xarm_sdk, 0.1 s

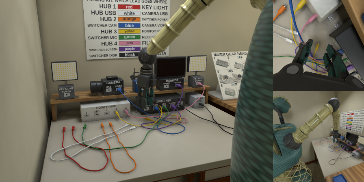R 779 -252 89, 5 1 -100, 20 -98 0, 46. Base. Camera 21 451 431, 73 -63 -26, -65 -76 -1
arm.set_servo_cartesian([778.5, -252.4, 89.3, 179.8, -3.0, 11.3])
arm.set_gripper_position(347)
base.move(0.0, 0.0, 0.0)

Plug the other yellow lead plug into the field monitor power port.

arm.set_servo_cartesian([780.4, -251.3, 83.0, 180.0, -3.7, 11.3])
arm.set_gripper_position(149)
base.move(0.1, 0.0, 0.0)
